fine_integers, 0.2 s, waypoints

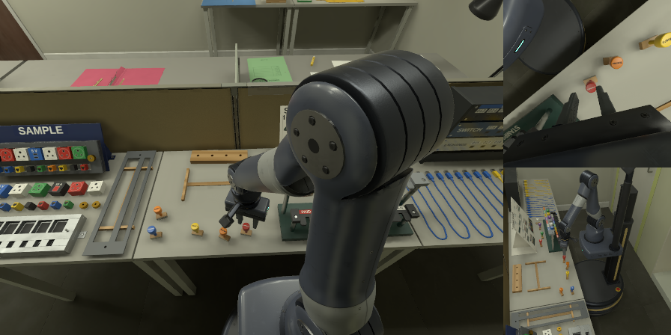R 326 145 98, -1 0 -100, 36 93 -1, 36. Head -3 50. Camera 18 150 717, 64 -3 -77, -5 -100 0
32602,14507,9752,-5670,-30809,77,3591,-512,8713

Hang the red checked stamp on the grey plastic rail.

33049,15245,8392,-5584,-30933,54,3591,-536,8720
